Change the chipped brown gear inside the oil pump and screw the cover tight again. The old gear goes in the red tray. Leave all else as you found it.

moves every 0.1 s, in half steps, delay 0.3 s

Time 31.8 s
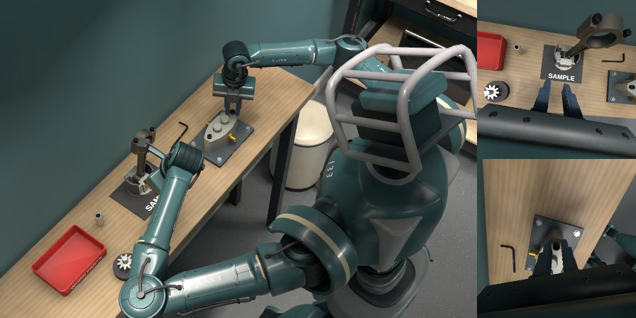C554 R512812515499600499598501480018e587762525 L467793442465588531566500575022e471757352

R500500498500522500500
R500500500500436500500
R500500498500390500500
R500500500500380500500
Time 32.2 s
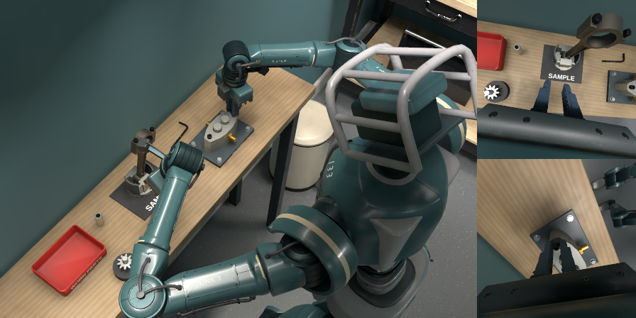C554 R512812515498600499557500418013e587764525 L467793442464588531566500575022e471757352

R500500500500378500500
R500500500502380500500
R500500500500380502500
R500500500500380502500
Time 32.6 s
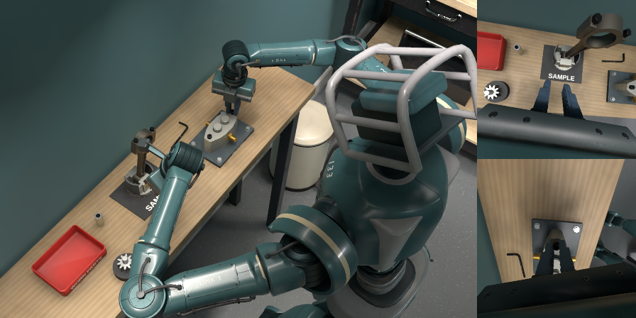C554 R512812515499600499598501481012e587763525 L467793442464588531566500575022e471757352

R500500500500378502500
R500500500500380500500
R500500500500380500500
R500500500500380502500
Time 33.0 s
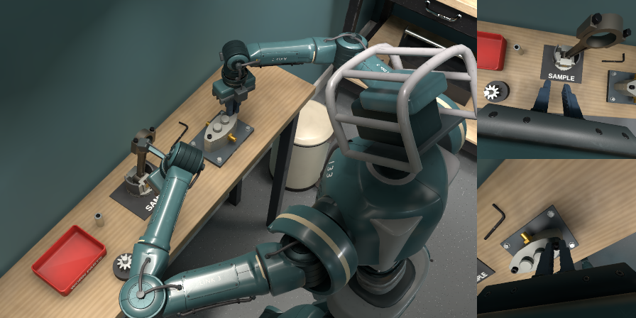C554 R512812515499600499577502564012e587761525 L467793442464588531566500575022e471757352

R500500500500378502500
R500500498500380502500
R500500498500380500500
R500500498502378500500
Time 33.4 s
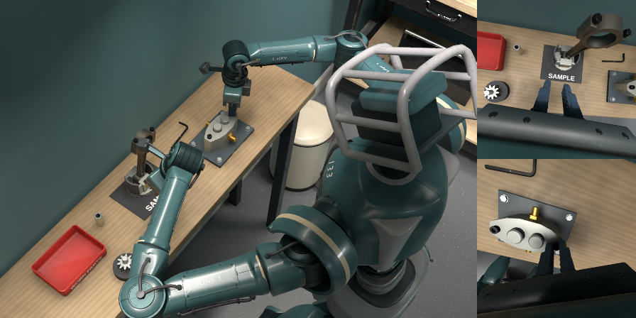C554 R512812515499600499500501600012e587760526 L467793442464588531566500575022e471757352

R500500498502378500500
R500500498500380500500
R500500498498380500500
R500500498500380500500
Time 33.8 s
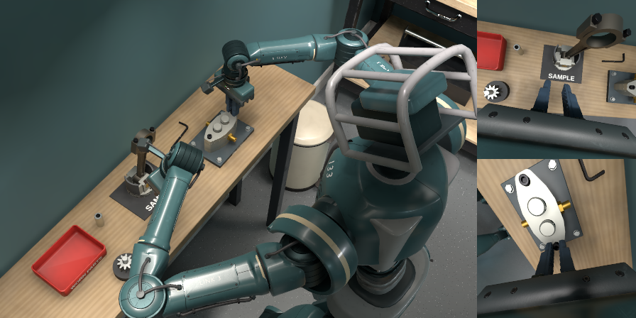C554 R512812515499600500422499563012e587758526 L467793442464588531566500575022e471757352

R500500500500380500500
R500498500500380500500
R500498500500380500500
R500498500500380500500
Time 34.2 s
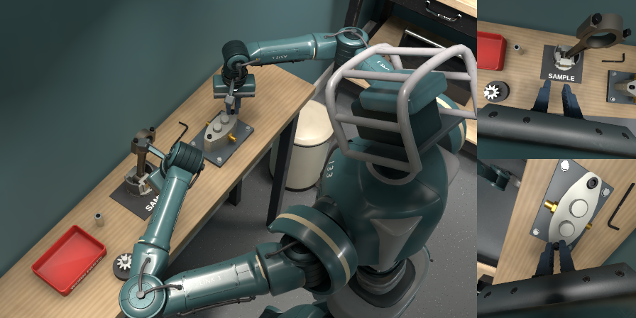C554 R512812515499600500402499481012e587757526 L467793442464588531566500575022e471757352

R500500500500380500500
R500500500500386500500
R500500500500428500500
R500500500500474500500
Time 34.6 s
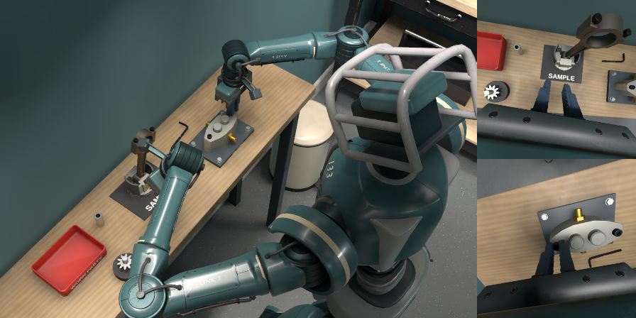C554 R512811515499600499452499412012e587756526 L467793442464588531566500575022e471757352

hold
hold
R500498500
R500494500
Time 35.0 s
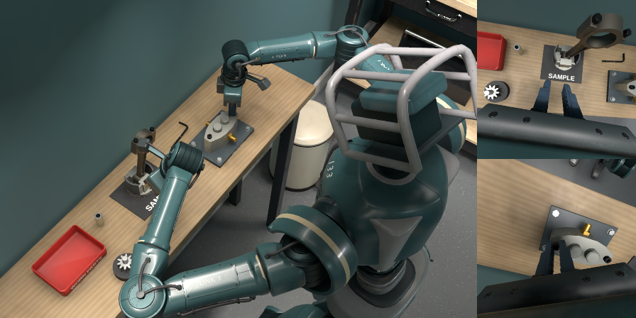C554 R512812515499600499493499400012e587756526 L467793442464588531566500575022e471757352

R500492500
R500492500
R500486500500506500500
R502478502500516500500
R513478506500546500500
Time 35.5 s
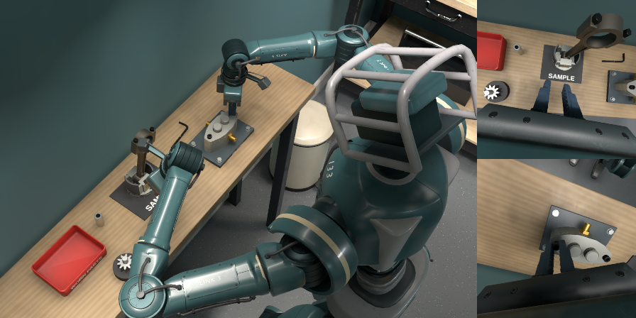C554 R512811515499600499493499400012e587755526 L467793442464588531566500575022e471757352

R524484512500576500500
R537492518500588500500
R544498523500592500500
R544504523500592500500
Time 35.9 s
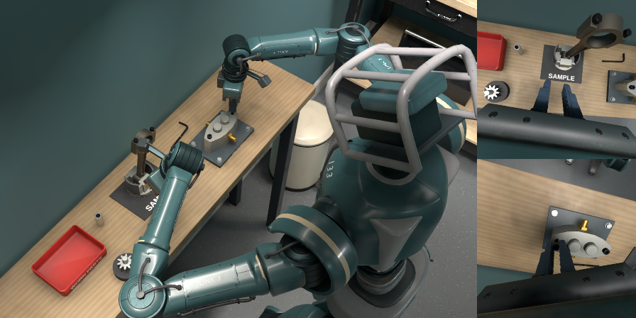C554 R513807515499600499477499403012e588754527 L467794442465588531566500575022e471757352

R542506522500592500500
R535512517498592500500
R529520514498594500500
R520528511500594498500
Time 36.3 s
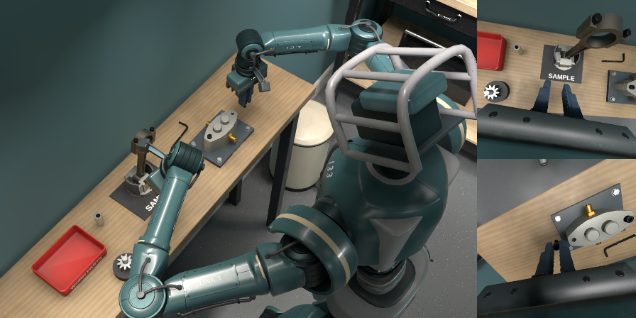C554 R522806520499600500422499438012e596754530 L467793442465588531566500575022e471757352

R513532508500592498500
R507538503500592500500e508512501
R502542500500592502500
R500542500500588500500
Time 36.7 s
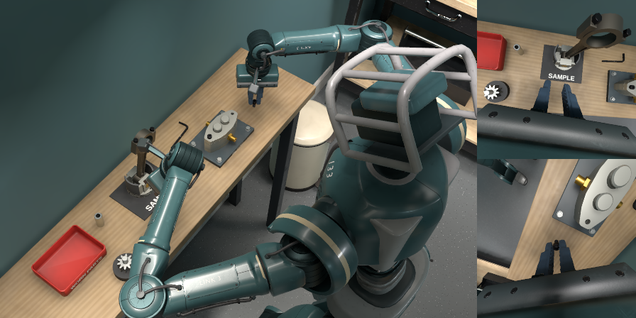C554 R528810523499600499400499501012e603757532 L467793442465588531566500575022e471757352

R500542500500578500500
R500534500500548500500
R500526498500518500500
R500518500
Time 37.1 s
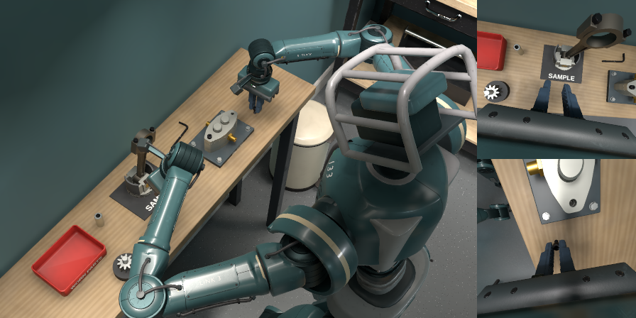C554 R529818523499600499422499562012e604760532 L467793442464588531566500575022e471757352

R500512500
R500506500
hold
hold
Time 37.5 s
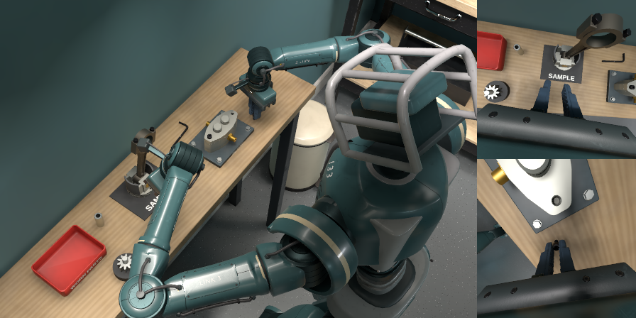C554 R529824523499600500437500578012e603763531 L467793442464588531566500575022e471757352

R500504500500500500510
hold
hold
hold
R500492500500502500500
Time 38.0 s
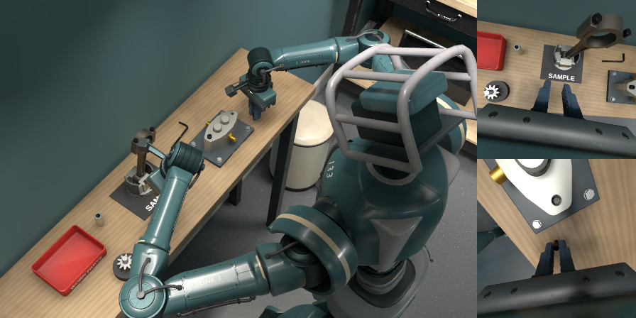C554 R529825523499600500437500578016e603763531 L467793442464588531566500575022e471757352

R500480500500504500500
R500460500500526500500
R500440500500562500500
R498428498500588500500
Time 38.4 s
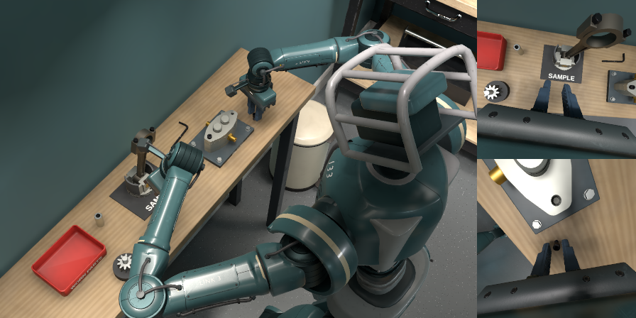C554 R529824523499600500438500578022e603763531 L467793442465588531566500575022e471757352

R493432493500596500500
R479448481500596500500
R461470462498596500500
R445486448500598500500
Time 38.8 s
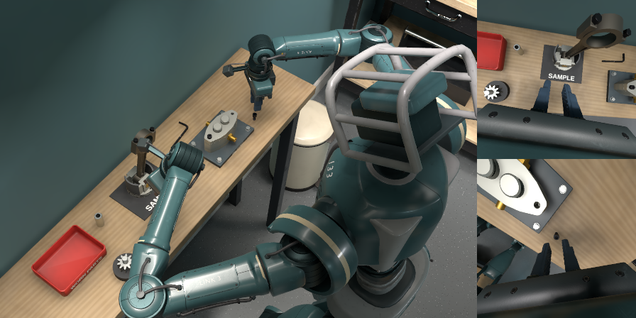C554 R529811523499600500481500598022e604759532 L467793442464588531566500575022e471757352

R438496441500598500500
R433498438500598500500e430496469
R433500436500596502500
R435500436500596502500
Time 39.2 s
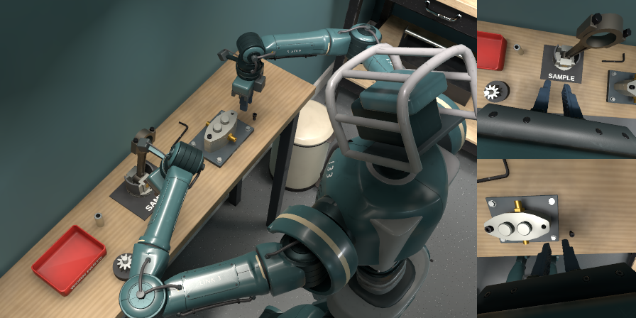C554 R520806514499600500549501587022e595757529 L467793442464588531566500575022e471757352

R435500438500596500500
R442502445498598500500
R453508457500598502500
R471516472500598502500
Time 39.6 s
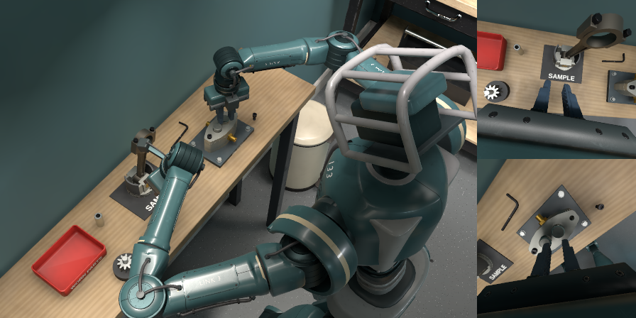C554 R506805501499600500594501535022e580757522 L467793442464588531566500575022e471758352

R488522486498596500500
R495524497498596500500
R498524500500592502500
R500520500500570502496
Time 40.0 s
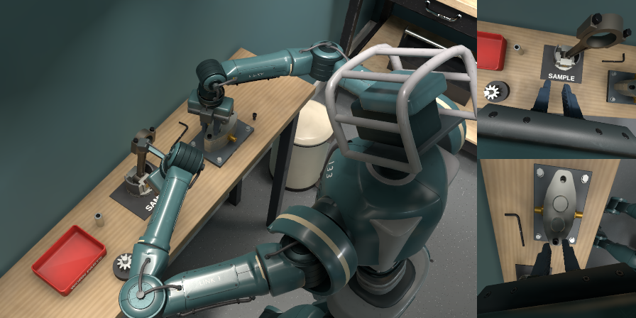C554 R497808493499600500594501465022e569758514 L467793442464588531566500575022e471758352

R500514500500534500500
hold
R500502500
hold
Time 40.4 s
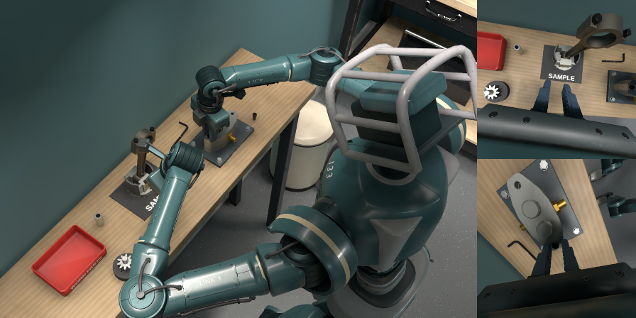C554 R497812492499600500560501420018e569762513 L467793442464588531566500575022e471758352

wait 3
R500500500500452500482
R500500502500402500500
R500500502500382500500
R500500500502380500500
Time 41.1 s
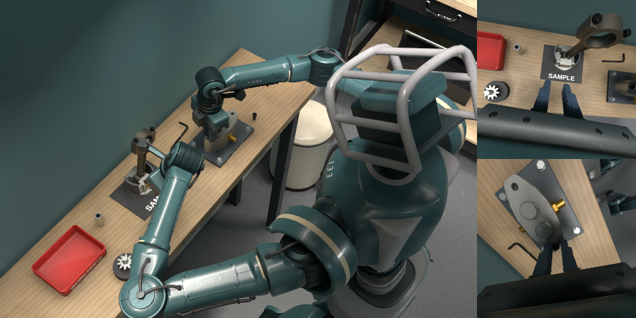C554 R497813493499600500559501419018e569762513 L467794442465588531566500575022e471758352

R498500500502380500500
R500500500500380500500
R500500502500380500500
R500500502502378500500
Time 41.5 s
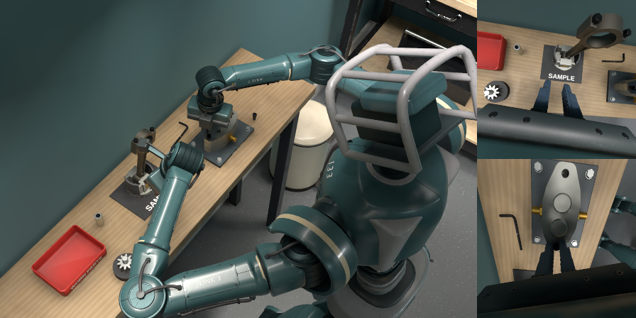C554 R497813493499600500599501483012e569761513 L467793442464588531566500575022e471758352

R498500500502378500500
R498500500502380500500
R498500500502382500500
R498500500500380500500
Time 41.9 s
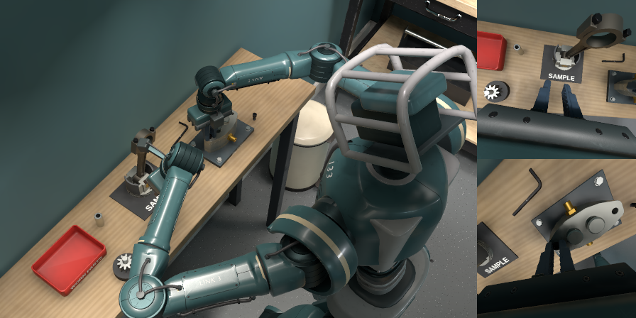C554 R497813493499600499576501565012e569759513 L467793442464588531566500575022e471758352

R498500500500380500500
R498500500500380500500
R498500500502380500500
R498500500502378500500
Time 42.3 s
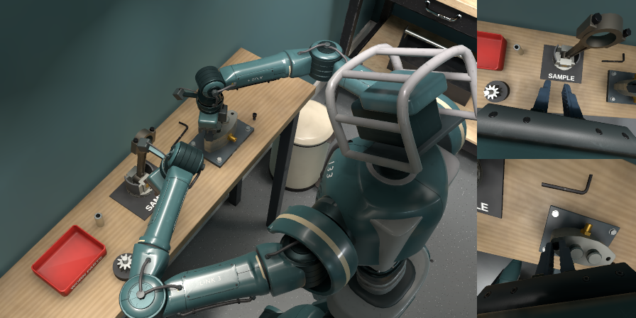C554 R497813493499600500498500600012e569758513 L467793442464588531566500575022e471758352

R498500500500380500500
R498500500500382500500
R500500500500380500500
R500500500500380500500
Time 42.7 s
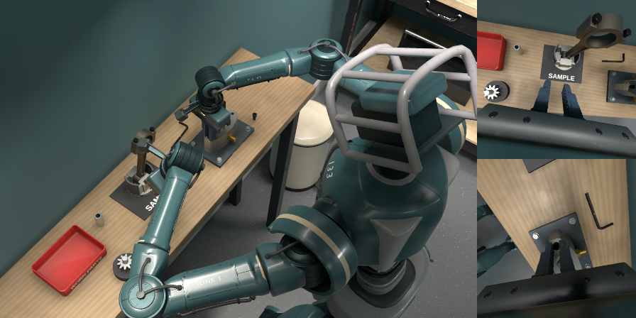C554 R497813493499600500421499562012e569756513 L467793442464588531566500575022e471758352

R500500500500380500500
R500502500502380500500
R500502500502380500500
R500502500502380500500
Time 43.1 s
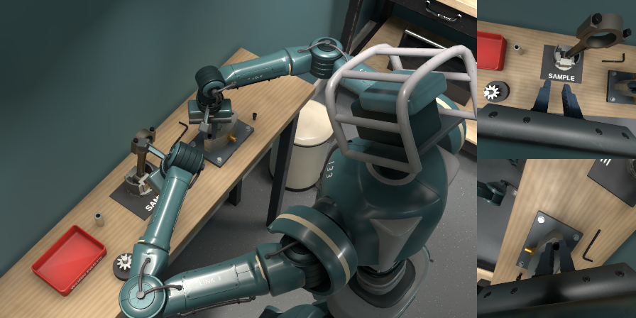C554 R497813493499600500402499479012e569756514 L467793442465588531566500575022e471758352

R500502500502380498500
R500502500502388498500
R500502500500428500500
R500502500500474500500
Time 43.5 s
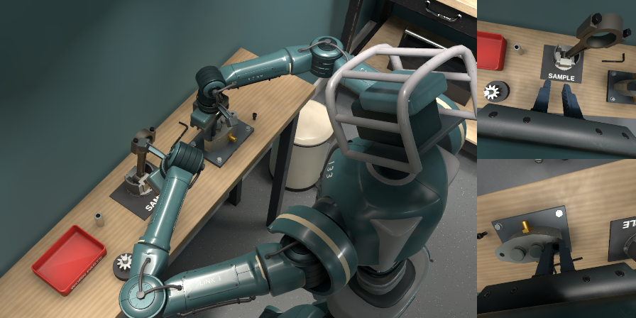C554 R496813493498600500454499411012e569755514 L467793442464588531566500575022e471758352

hold
hold
R500502500500548500510
R500502500500598500506
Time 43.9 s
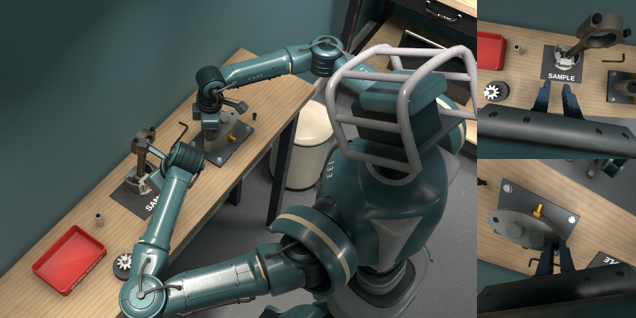C554 R496813493499600500505500400012e569754514 L467793442464588531566500575022e471758352

R500500500498620500500
R500498500498620500500
R500500500500618500500
R500500500500620500500
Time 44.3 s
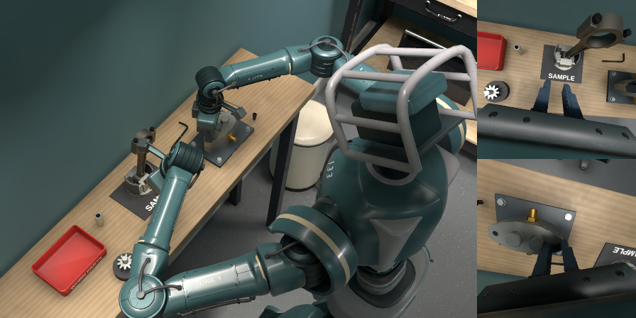C554 R497813493499600500472500404018e569755514 L467794442465588531566500575022e471758352

R500500500500622502500
R500500502500622502500
R500500500498620500500
R500500500498620500500
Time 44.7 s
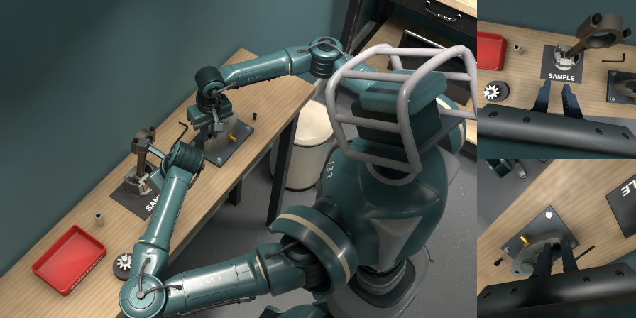C554 R496813493499600500408499460018e569755513 L467793442464588531566500575022e471758352

R500500498500618500500
R500500500500620500500
R500500500498620502500
R500500500498620502500
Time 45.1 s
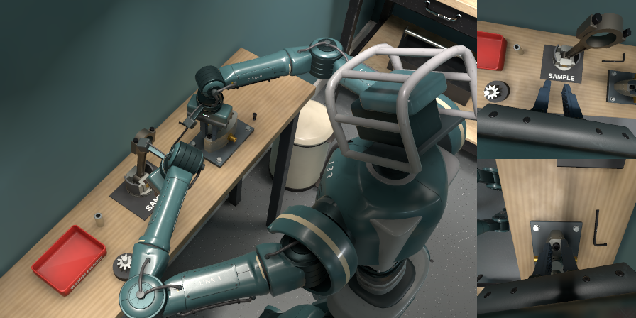C554 R497813493499600500411499546018e569756514 L467793442464588531566500575022e471758352

R500500500500620500500
R500500500500620500500e497514496
R500500500500620500500
R500502500498620500500
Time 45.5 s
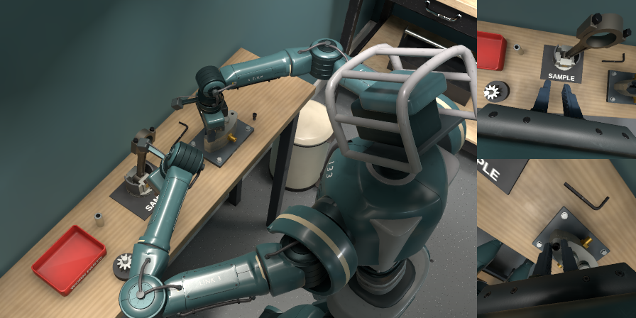C554 R497813493498600499478500598018e569757514 L467793442464588531566500575022e471758352

R500500500498620500500
R500500500500618500500
R500500500500620500500
R500500500500620500500
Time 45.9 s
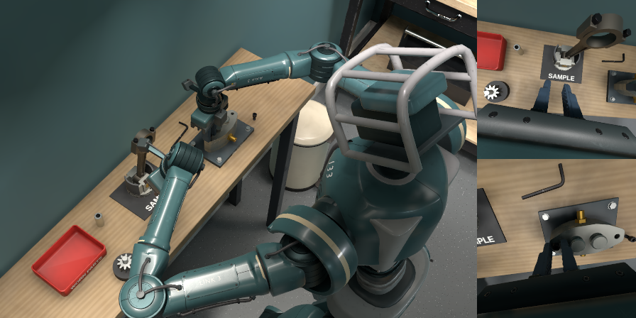C554 R496813493499600500561501579018e569759513 L467793442464588531566500575022e471757352

R500500500500622500500
R500500500500620500500
R500500500498620500500
R500500500500604502482
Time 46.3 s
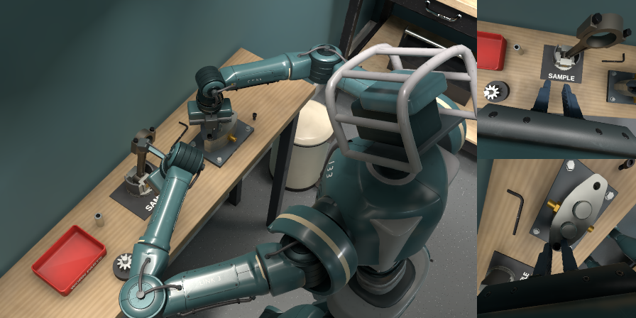C554 R496813493499600500600501504018e569761513 L467794442465588531566500575022e471757352

R500500500500522500500
R500500500500434500500
R500500500500388500500
R500500500502380500500
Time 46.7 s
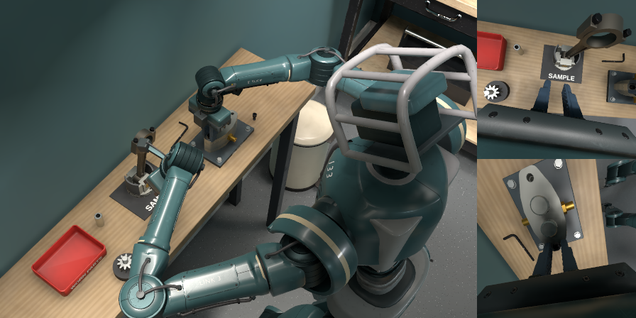C554 R496813493499600500570501428015e569762513 L467793442465588531566500575022e471757352

R500500500502378500500
R500500500502380500500
R500500500500380500500
R500500500500378500500
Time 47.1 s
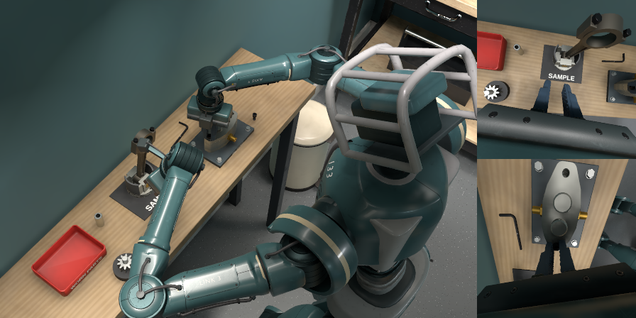C554 R497813493499600500599501484012e569761513 L467793442464588531566500575022e471757352

R500500500502380500500
R500500500502380500500
R500500500502380500500
R500500500502380498500
